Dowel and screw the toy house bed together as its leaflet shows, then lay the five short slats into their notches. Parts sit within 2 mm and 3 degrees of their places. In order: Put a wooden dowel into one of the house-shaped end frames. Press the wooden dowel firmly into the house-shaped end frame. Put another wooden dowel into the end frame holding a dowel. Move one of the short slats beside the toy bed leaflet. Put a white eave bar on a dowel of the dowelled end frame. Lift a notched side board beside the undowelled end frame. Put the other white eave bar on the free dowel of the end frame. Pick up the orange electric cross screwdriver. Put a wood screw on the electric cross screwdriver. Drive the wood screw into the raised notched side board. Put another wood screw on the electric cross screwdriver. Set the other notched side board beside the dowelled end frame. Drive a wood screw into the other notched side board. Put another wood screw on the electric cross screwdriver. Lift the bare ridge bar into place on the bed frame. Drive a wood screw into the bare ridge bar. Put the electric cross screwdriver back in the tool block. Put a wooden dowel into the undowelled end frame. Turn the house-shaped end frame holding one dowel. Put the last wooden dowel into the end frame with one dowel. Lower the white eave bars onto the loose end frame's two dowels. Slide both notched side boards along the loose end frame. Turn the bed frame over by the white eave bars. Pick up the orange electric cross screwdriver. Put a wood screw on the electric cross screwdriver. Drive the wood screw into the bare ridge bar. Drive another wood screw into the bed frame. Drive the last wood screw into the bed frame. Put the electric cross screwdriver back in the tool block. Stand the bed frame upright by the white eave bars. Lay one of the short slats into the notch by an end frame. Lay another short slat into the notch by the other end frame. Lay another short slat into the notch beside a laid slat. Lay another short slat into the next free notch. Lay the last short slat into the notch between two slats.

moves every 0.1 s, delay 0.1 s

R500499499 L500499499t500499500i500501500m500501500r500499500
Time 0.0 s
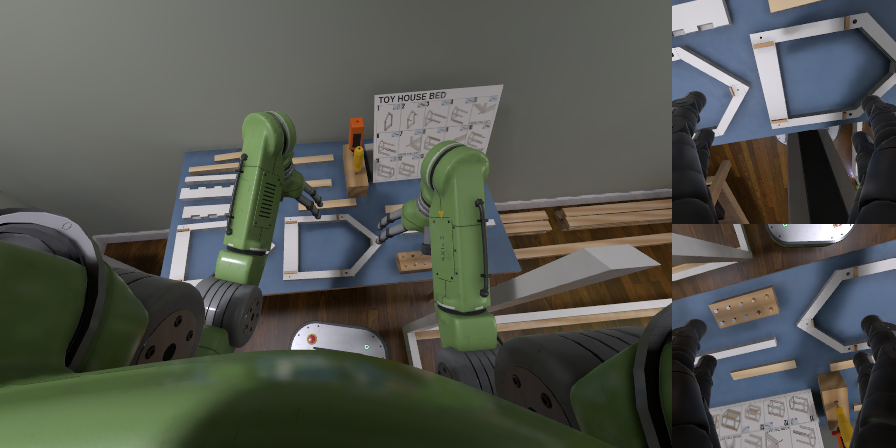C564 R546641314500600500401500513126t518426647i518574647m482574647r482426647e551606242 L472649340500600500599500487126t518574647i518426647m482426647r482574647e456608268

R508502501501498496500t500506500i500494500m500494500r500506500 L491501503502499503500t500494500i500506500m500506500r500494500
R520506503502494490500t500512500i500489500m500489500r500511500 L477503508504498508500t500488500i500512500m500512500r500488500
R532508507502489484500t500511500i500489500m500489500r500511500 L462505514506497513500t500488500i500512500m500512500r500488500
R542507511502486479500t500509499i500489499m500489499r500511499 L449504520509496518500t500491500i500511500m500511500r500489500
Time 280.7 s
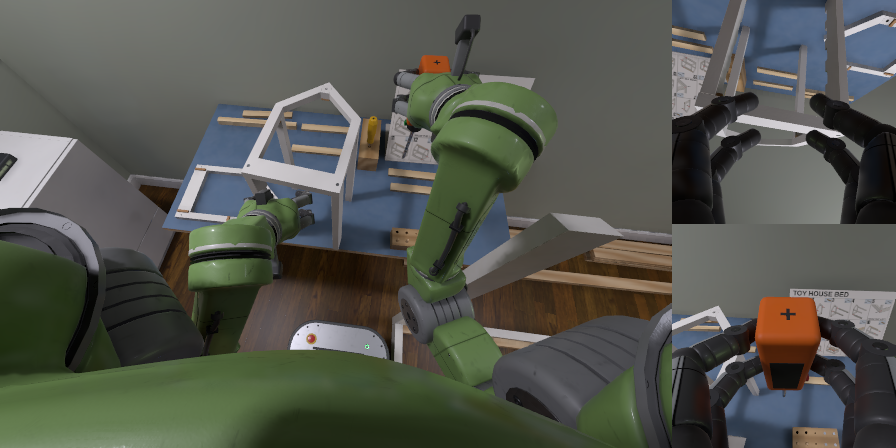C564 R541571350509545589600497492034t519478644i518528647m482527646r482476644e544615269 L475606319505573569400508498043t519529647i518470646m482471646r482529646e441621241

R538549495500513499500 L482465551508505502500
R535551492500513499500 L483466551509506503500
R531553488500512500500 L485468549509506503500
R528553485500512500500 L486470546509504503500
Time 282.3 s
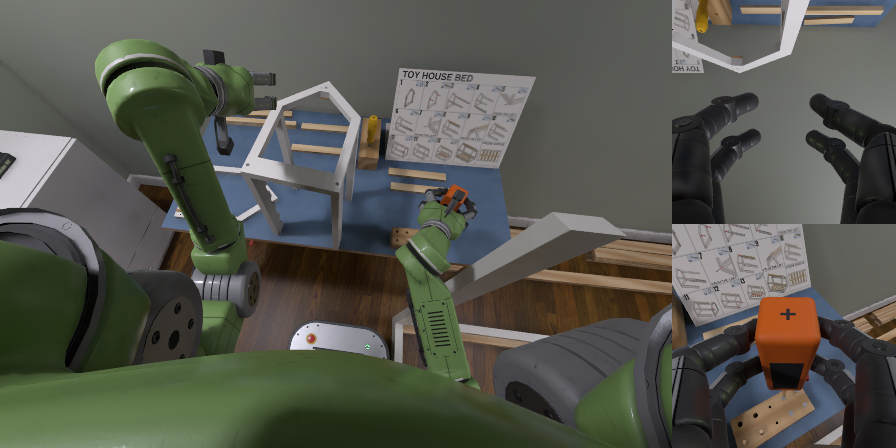C564 R572637336551545573583497444034t519478644i518528647m482527646r482476644e557633218 L462578361511558581401500514043t519529647i518470646m482471646r482529646e454612277

hold
R499497499 L500499498
hold
hold
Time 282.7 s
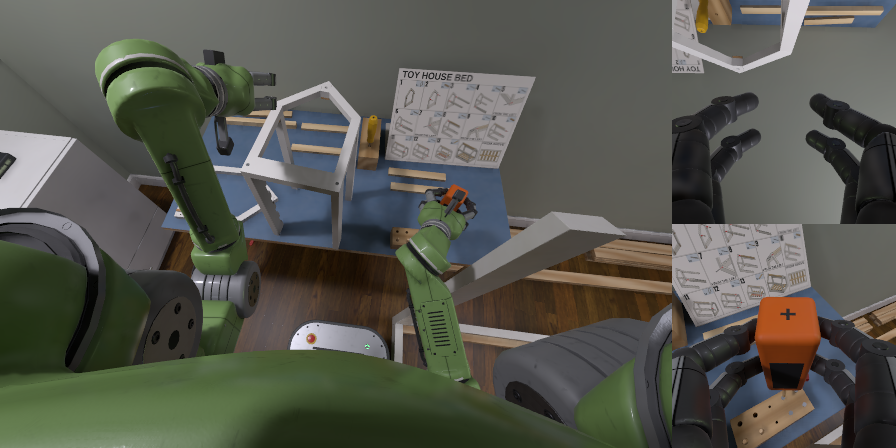C564 R571637336551545573583497444034t519478644i518528647m482527646r482476644e557633219 L462578361511558581401500514043t519529647i518470646m482471646r482529646e454611277

L499500498
hold
R500501499
R500505500
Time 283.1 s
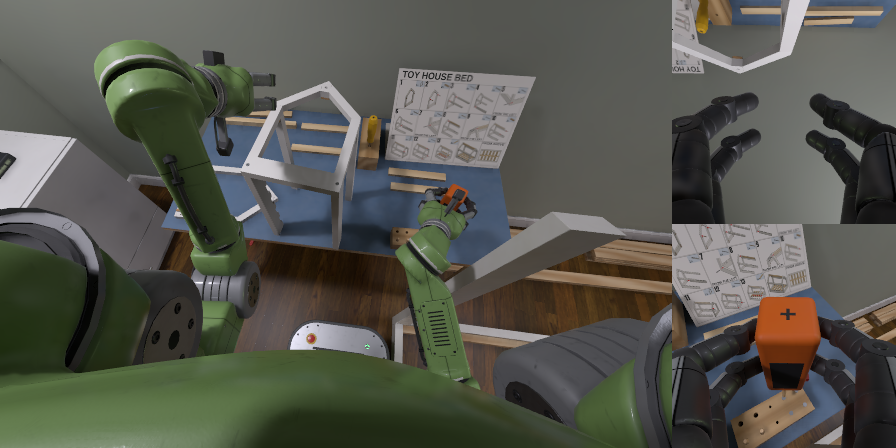C564 R571637336551545573583497444034t519478644i518528647m482527646r482476644e557633219 L462578361511558581401500514043t519529647i518470646m482471646r482529646e454612277

R501507500 L500499499
R500507500
R500506499i500444462m500446464r500550466
R499504499
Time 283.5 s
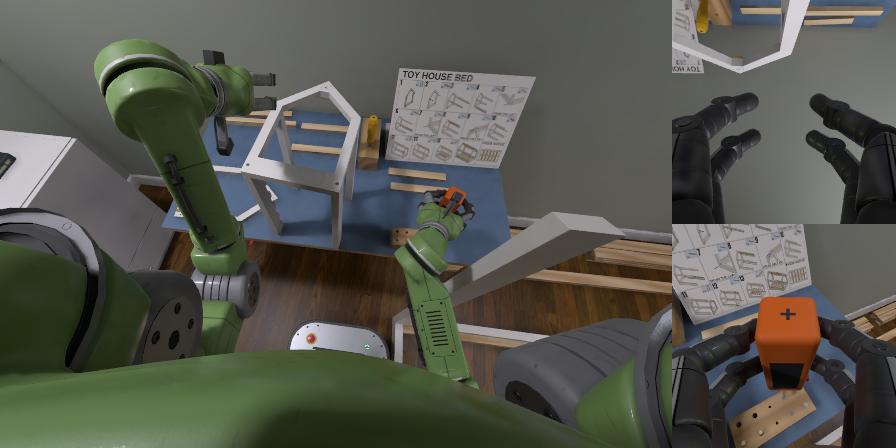C564 R572641336551545573583497444034t519478644i518528647m482527646r482476644e557633218 L462578361511558581401500514043t519529647i518470646m482471646r482529646e454611277

R500504498
R500505498
R500505498499500500500
R500505499
